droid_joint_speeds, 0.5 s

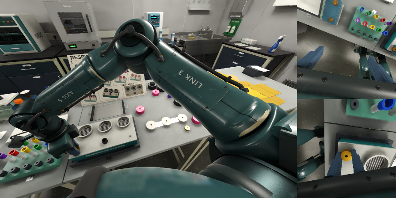R joints 112 -18 -118 79 -59 62 162, 372 149 78, 1 0 -100, 98 20 1, 24. L joints -7 114 18 104 116 -93 20, 373 424 265, 0 0 -100, 0 -100 0, 110. Torso joints 391. Base. Head -26 41. Camera 105 -36 477, 68 -33 -66, -43 -90 0

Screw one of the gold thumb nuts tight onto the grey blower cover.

[0.00, 0.00, 0.01, -0.01, 0.01, 0.01, 0.00, 0.69, 0.00, 0.00, 0.00, 0.00, 0.00, 0.00, 0.00, 0.00, 0.000, 0.000, 0.000, 0.000, 0.00, 0.00]
